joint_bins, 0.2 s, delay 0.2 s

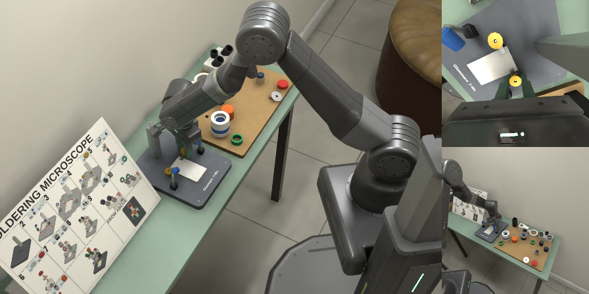R joints -70 56 80 0 44 -55, 312 491 27, 0 0 -100, 82 57 1, 25. Torso joints 417. Base. Camera -688 505 1236, 63 -8 -77, -13 -99 -1

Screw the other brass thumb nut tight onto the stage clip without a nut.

128 128 129 128 126 219 47 128 128 128 128
